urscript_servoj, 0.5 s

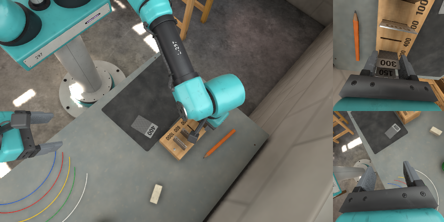R joints 9 22 103 30 46 -99, 573 -295 194, 25 62 -74, 92 -38 -1, 68. L joints -18 73 39 -19 75 -69, 829 38 79, 0 -1 -100, -100 4 0, 50. Camera 841 -216 680, -18 30 -94, 75 66 7
servoj([0.1550, 0.3920, 1.7995, 0.5302, 0.8084, -1.7222]) # right
rq_move(71) # right
servoj([-0.3064, 1.2808, 0.6729, -0.3354, 1.3105, -1.1988]) # left
rq_move(119) # left

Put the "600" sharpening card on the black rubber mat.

rq_move(65) # left
